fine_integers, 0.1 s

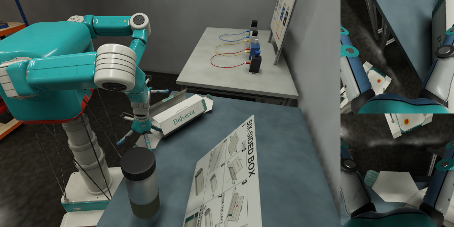R 351 -177 795, -8 -3 -100, 92 39 -8, 126, tips 0 -105 99, 104 0 100, 0 105 99, -104 0 100. L 403 64 830, 58 16 -80, 82 -8 57, 126, tips 0 105 99, 104 0 100, 0 -104 100, -104 0 100. Base. Camera 451 -826 1430, 3 80 -60, 100 -6 -2
35113,-17726,79472,-16987,-25810,1001,12610,0,-10495,9891,10403,0,10025,0,10495,9899,-10402,0,10025,40311,6386,82959,19570,18961,7977,12610,0,10485,9904,10405,0,10021,0,-10408,10018,-10398,0,10030,0,0,0

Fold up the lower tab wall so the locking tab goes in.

34981,-17847,79137,-16911,-25665,1382,12610,0,-10597,9810,10575,0,9843,0,10667,9739,-10563,0,9835,41525,4938,82428,18923,17242,9644,12610,0,10503,9931,10493,0,9888,0,-10491,9889,-10549,0,9813,0,0,2
